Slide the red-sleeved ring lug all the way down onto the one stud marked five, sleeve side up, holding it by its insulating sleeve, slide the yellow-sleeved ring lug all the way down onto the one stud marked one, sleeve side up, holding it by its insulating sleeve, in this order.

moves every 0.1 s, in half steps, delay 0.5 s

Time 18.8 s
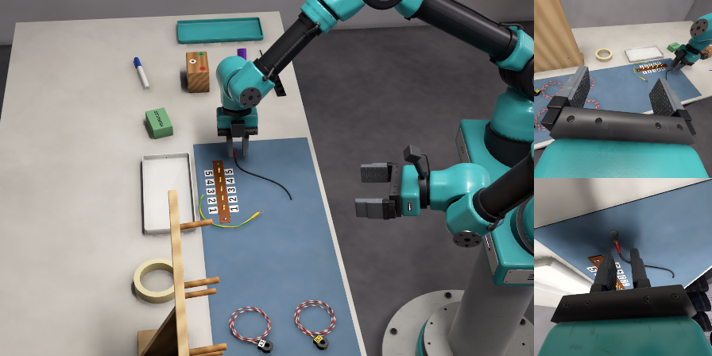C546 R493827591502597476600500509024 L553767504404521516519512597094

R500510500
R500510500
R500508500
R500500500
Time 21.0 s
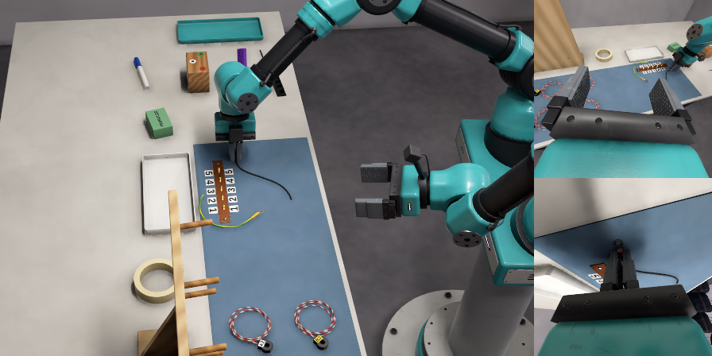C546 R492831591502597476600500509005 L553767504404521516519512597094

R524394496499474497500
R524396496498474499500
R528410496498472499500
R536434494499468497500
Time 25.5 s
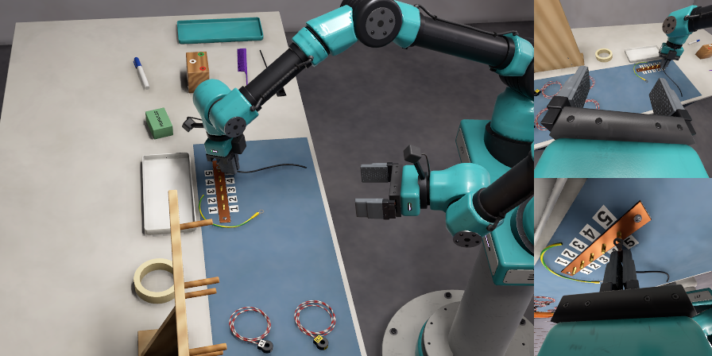C546 R490826575517598493538500592005 L553767504404521516519512597094

R500494500
R500496500
R499502502
R499506502
R500508500
R500508500
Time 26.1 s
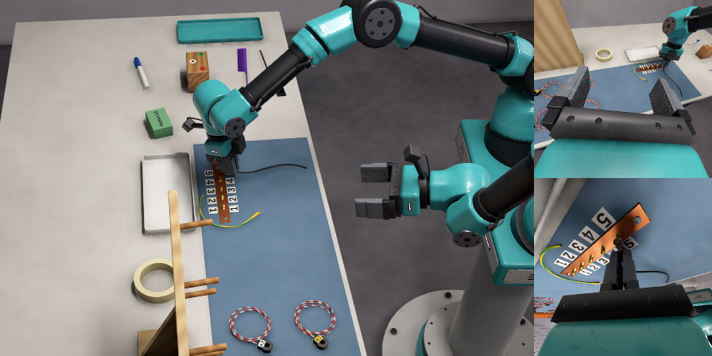C546 R490827575517598493538500592005 L553767504404521516519512597094

hold
hold
hold
R500502500
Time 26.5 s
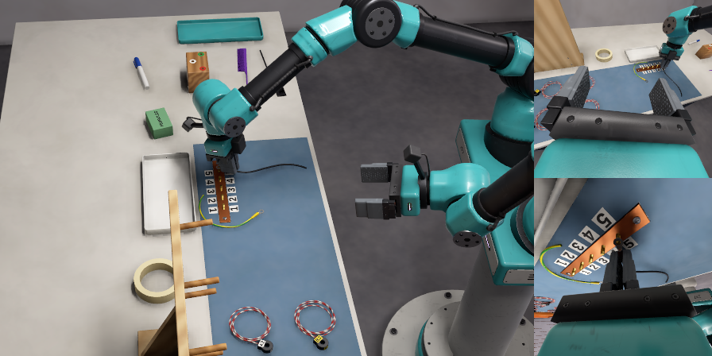C546 R489827576517598492538500592005 L553767504404521516519512597094

R500508500
R500510500
R500512500
R500512500
R500512500
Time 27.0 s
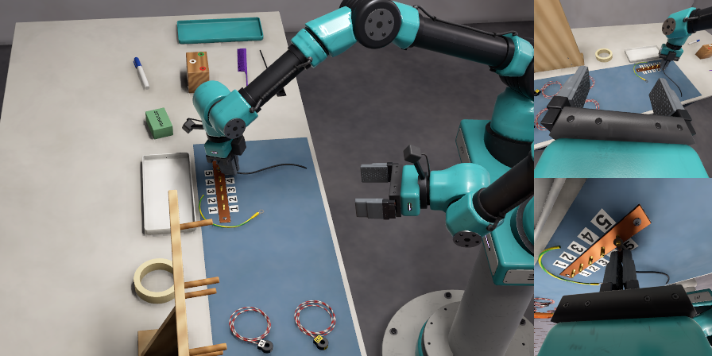C546 R490828576518598492538500592005 L553767504404521516519512597094

R500508500
R500500500
hold
hold
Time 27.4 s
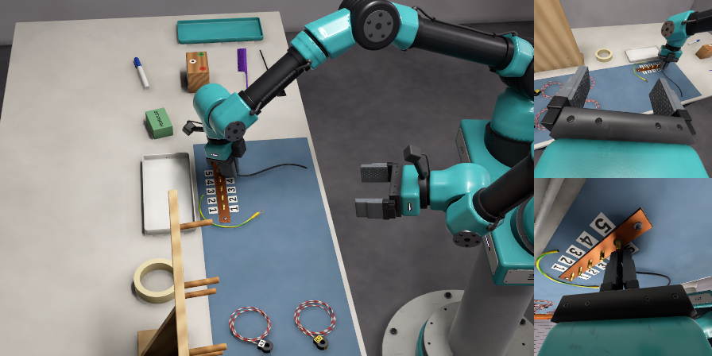C546 R490830576518598493538500592005 L553767504404521516519512597094

hold
hold
hold
R500498500500500500512
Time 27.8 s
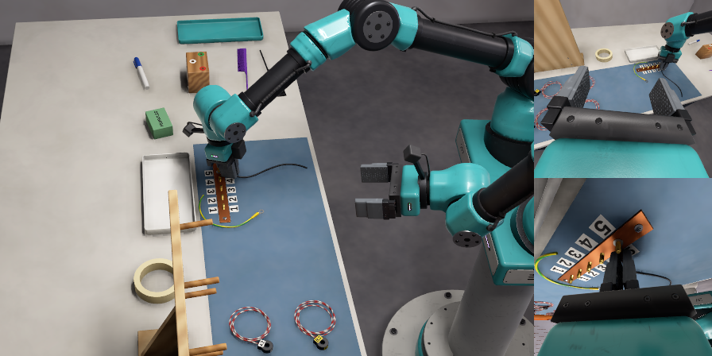C546 R490830576517598493538500592005 L553767504404521516519512597094

hold
hold
hold
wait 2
R506486499 L495506504495504497460
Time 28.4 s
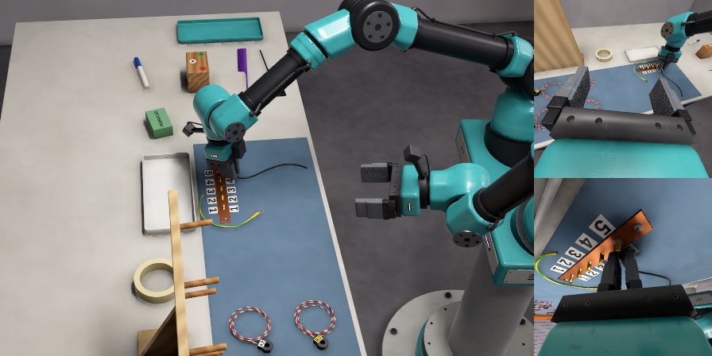C546 R490830576517598492538500592015 L553767504404521516519512597094

R514470499 L489512510490506494460
R528460508 L483518516484510492460
R539456521501500498500 L481524519477514488460
R551454539 L477528521472518488460
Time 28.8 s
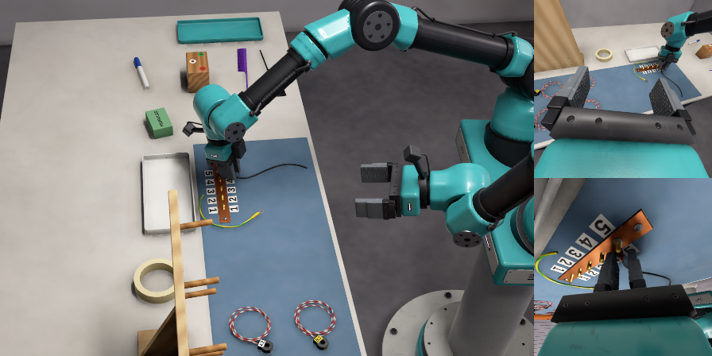C546 R490830576517598492538500592017 L553767504404521516519512597094

R559454553502500497500 L476528523472520488460
R564452560500500496500 L474530524472520488500
R567454560500500496500 L475528522472518488500
R567452562 L476530523472520488500
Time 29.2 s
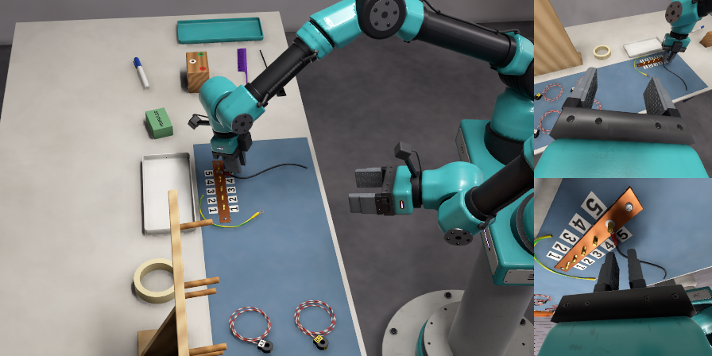C546 R494823577517598493538500592017 L550770507406528520526520595069

R565454559500500496500 L476530523472520488500
R560458556 L475530522472520488500
R554462550 L475528522472522488500
R539470536502500497500 L477528521471522489500
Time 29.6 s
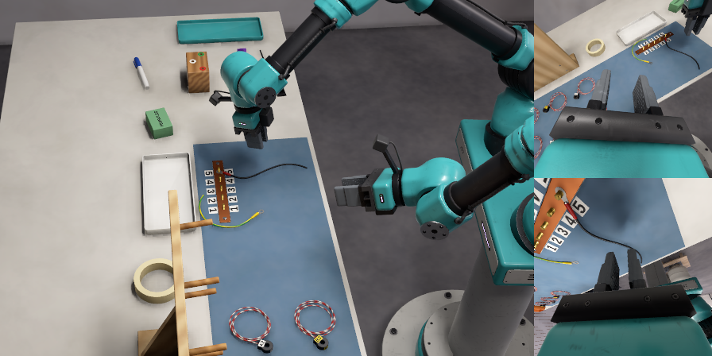C546 R507813588519598493538499592017 L545776512413541526541536584033

R526482523 L477528521471522489500
R513492510 L475530522472522488500
L475530522474524489500
R500500500 L475530522473524490500
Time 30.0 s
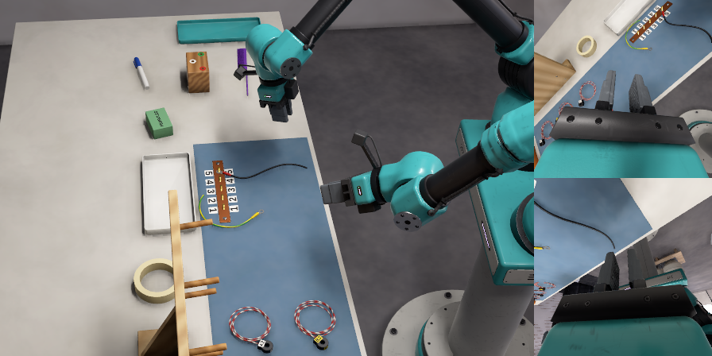C546 R521804601521598493538498592017 L539783517421555528557548567024

L476528520473522490500
L476528520474524489500
L476528520474524489500
L476528520474524489500
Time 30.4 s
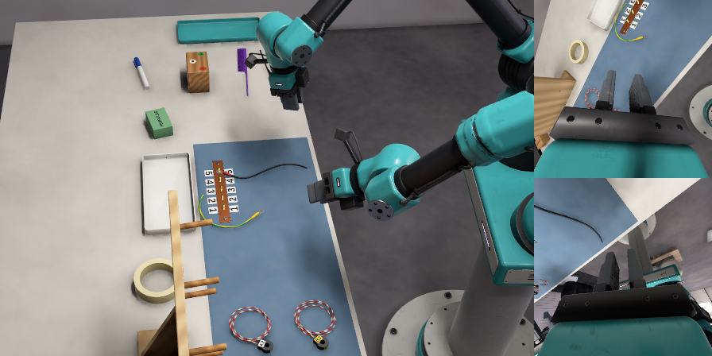C546 R526800605522597494538497592017 L534789521431567528571554545024

L477528519474524489500
L476528520474524489500
L476528520474524489500
L475528518476524490500
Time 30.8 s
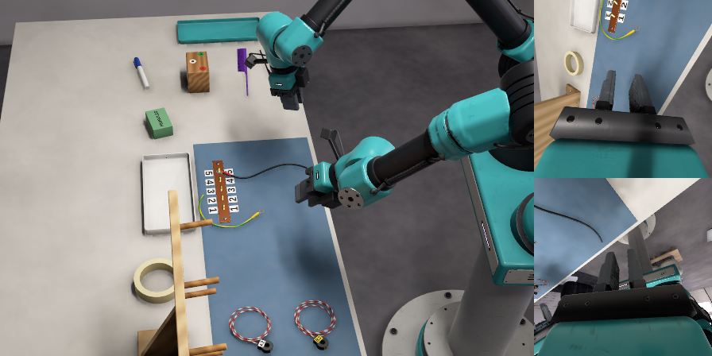C546 R526800605522597494538497592017 L528796526442577525581555519024

L475526518476524490500
L477526519474522489500
L476528520474522489500
L474528519477524488500
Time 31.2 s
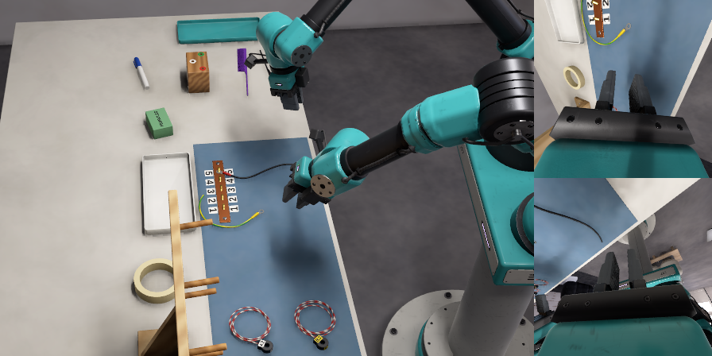C546 R526800605522597494538497592017 L523802530453586518587549493024

L474528519477524488500
L477526519477522488500
L477526519478522486500
L475526518478520486500
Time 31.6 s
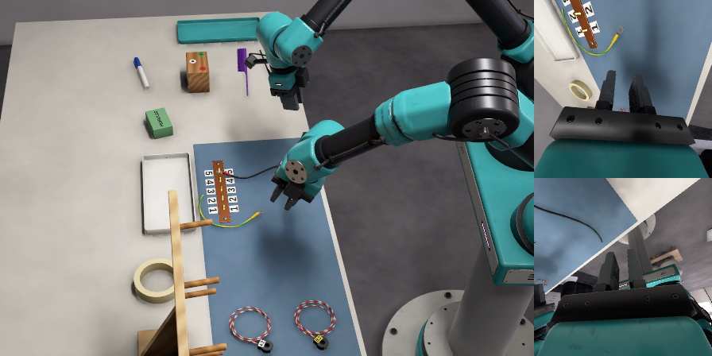C546 R526800605522597494538497592017 L518808534463593508587538469024

L475528518478520486500
L476534516481518486500
L478538510482516487500
L482538506488510493500
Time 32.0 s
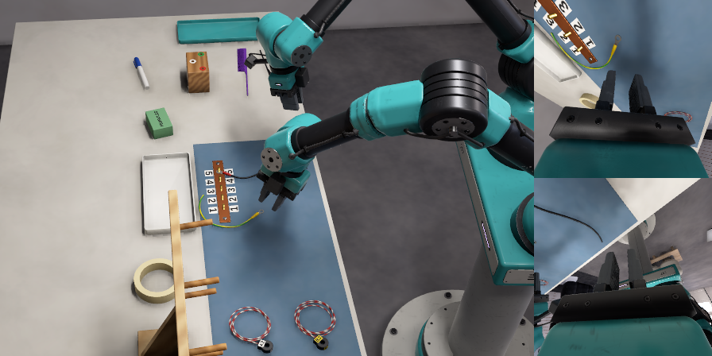C546 R526800605522597494538497592017 L512814539473596497583522448024

L490532501496506500500
L497518498
hold
hold
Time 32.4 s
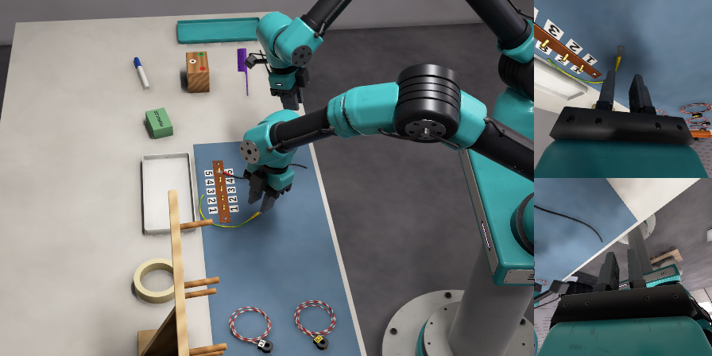C546 R526800605522597494538497592017 L507821542483597486576504435024

hold
L496504500
L493508500
L494510501
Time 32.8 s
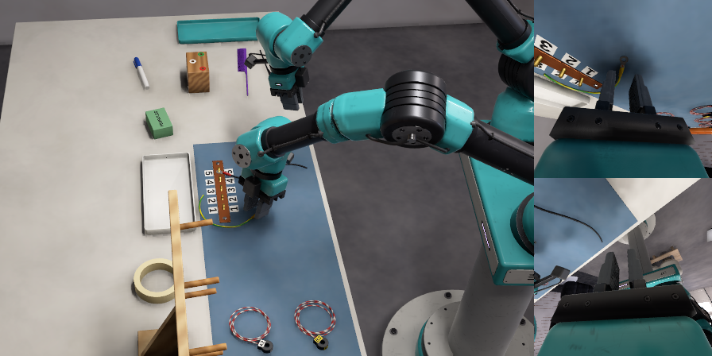C546 R526800605522597494538497592017 L505826542483597483573500432024

L494508501
L496510500
L496510500500502500500
L497510501
L499510502
L500510500
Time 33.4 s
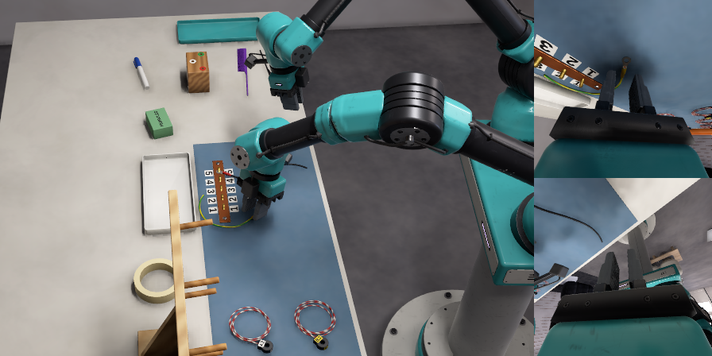C546 R526800605522597494538497592017 L504827542483597483573500432024

L498510499
L498512499
L500500500
hold
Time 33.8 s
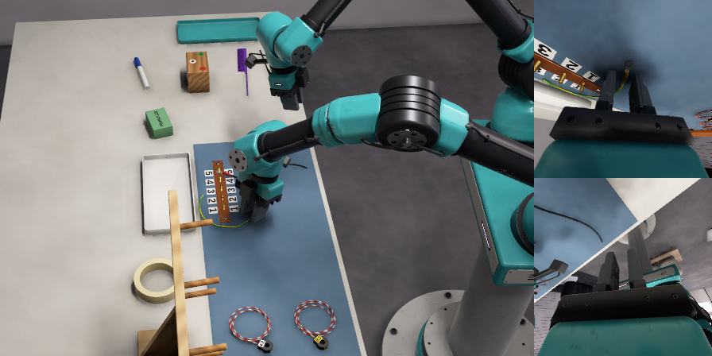C546 R526800605522597494538497592017 L503830542483597483572500431024

hold
hold
hold
hold
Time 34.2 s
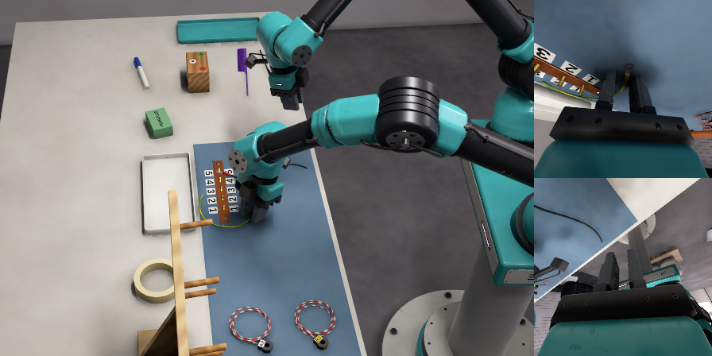C546 R526800605522597494538497592017 L503831543484597483572500431024

L498500499500500500476
hold
hold
hold
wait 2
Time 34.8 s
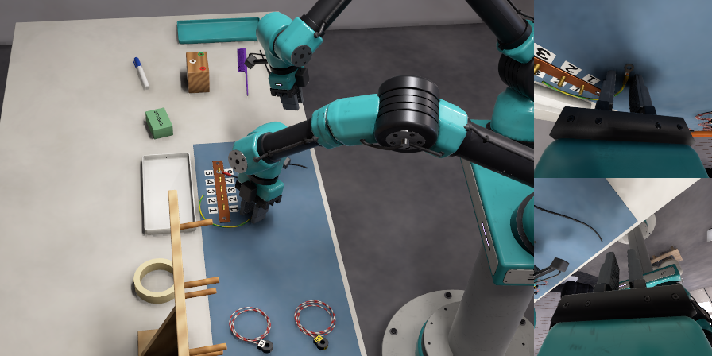C546 R526800605522597494538497592017 L503831543483597483572500431024

L501490498500498500500
L499472497500494500500
L496448495500488500500
L492426490498482499500
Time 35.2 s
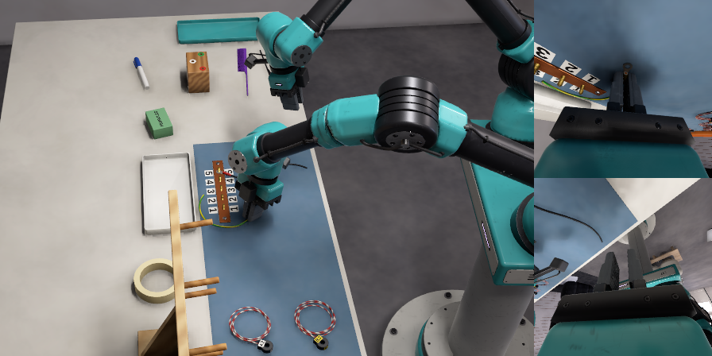C546 R526800605522597494538497592017 L503831542483597483572500431005

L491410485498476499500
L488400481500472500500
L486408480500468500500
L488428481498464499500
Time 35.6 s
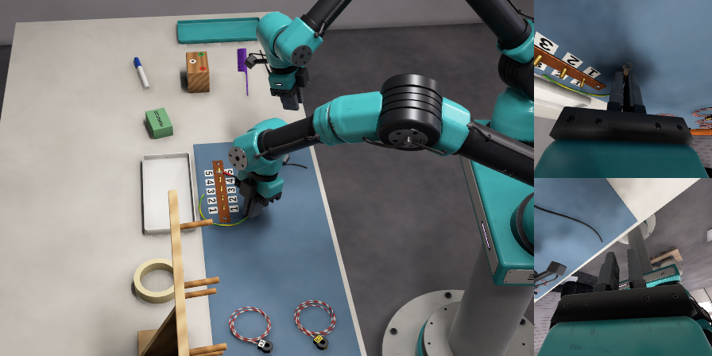C546 R526800605522597494538497592017 L503826542484597482575500433005

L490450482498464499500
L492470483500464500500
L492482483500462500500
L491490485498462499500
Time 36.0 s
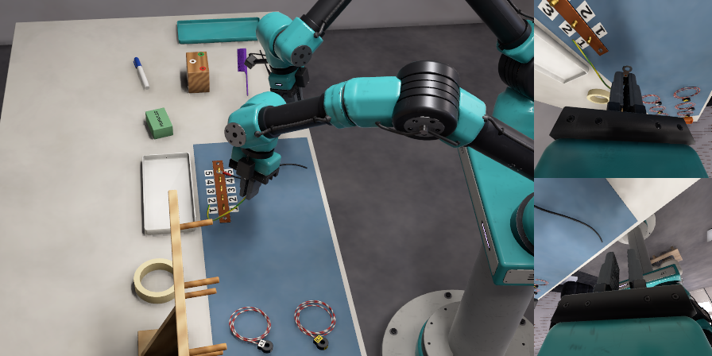C546 R526800605522597494538497592017 L500806538487597479586500449005

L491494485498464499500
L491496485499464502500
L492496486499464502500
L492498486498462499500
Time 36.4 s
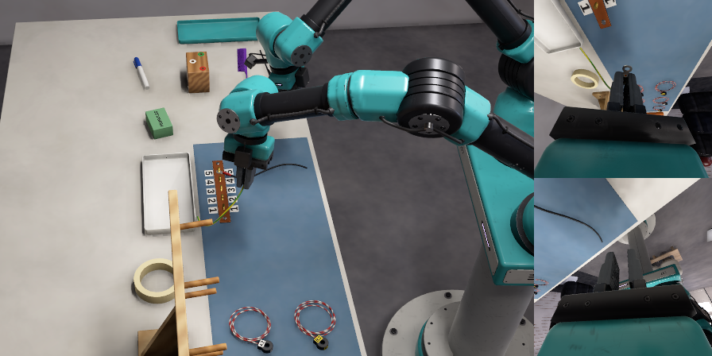C546 R526800605522597494538497592017 L498796535494597477597500475005

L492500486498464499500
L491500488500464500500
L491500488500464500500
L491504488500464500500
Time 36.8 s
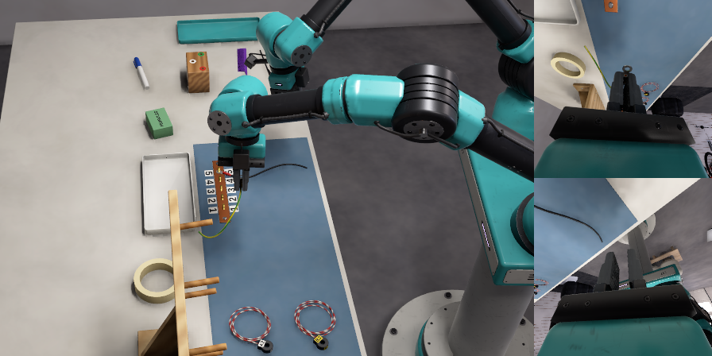C546 R526800605522597494538497592017 L496795531501597475600500503005

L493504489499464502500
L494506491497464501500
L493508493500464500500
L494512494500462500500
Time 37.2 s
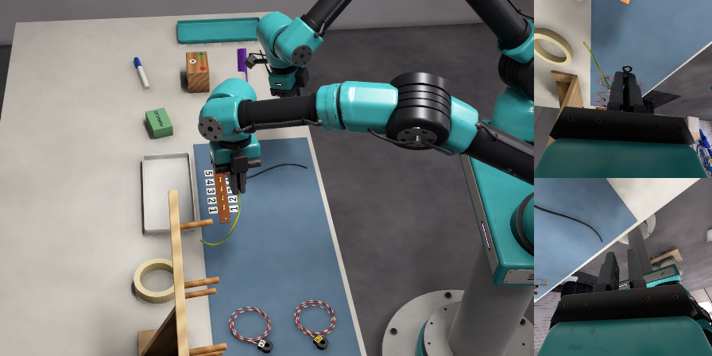C546 R526800605522597494538497592017 L495794528508597476595500531005

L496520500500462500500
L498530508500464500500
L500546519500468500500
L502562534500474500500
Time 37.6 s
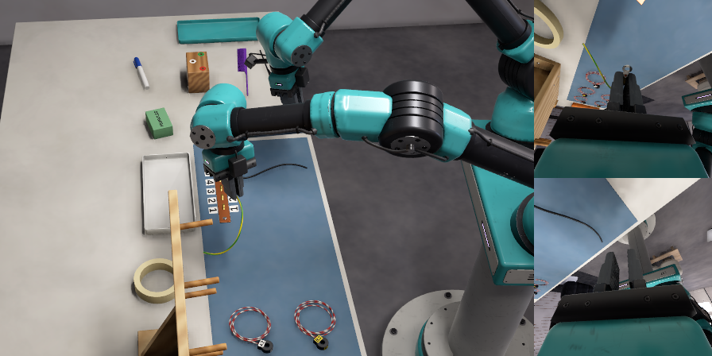C546 R526800605522597494538497592017 L493795526514597478583500556005

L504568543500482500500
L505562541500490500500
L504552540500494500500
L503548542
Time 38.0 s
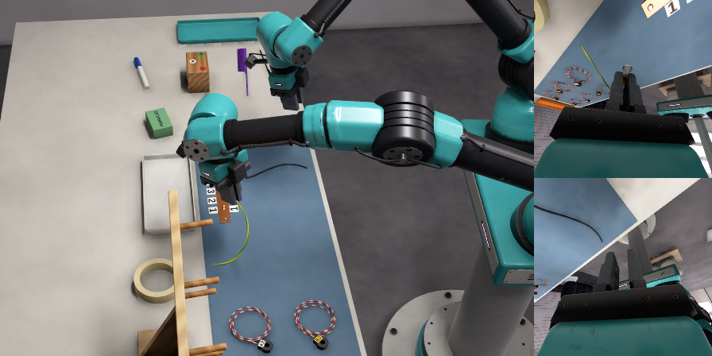C546 R526800605522597494538497592017 L492801527520597483564500577005

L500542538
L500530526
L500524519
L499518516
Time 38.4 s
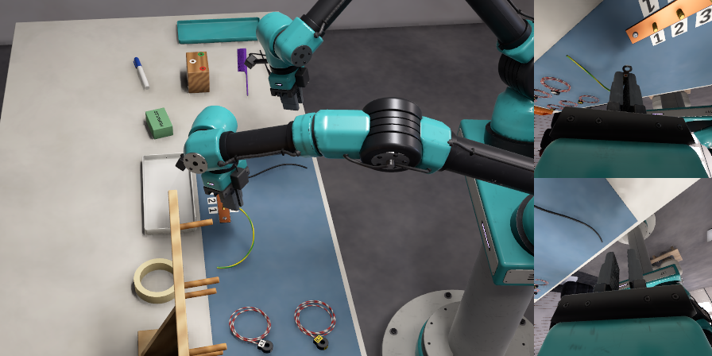C546 R526800605522597494538497592017 L493815535522597486554500584005

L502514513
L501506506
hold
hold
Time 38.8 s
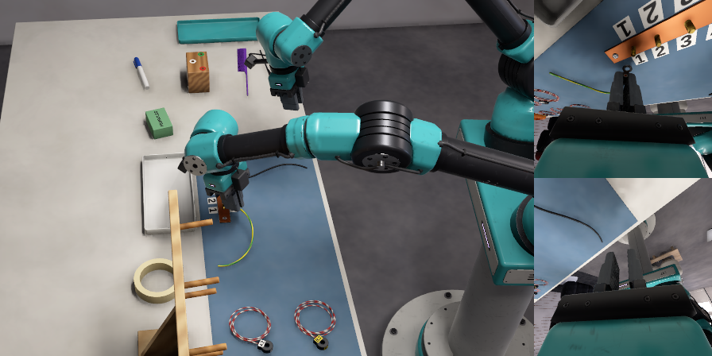C546 R526800605522597494538497592017 L493823543522597486554500584005

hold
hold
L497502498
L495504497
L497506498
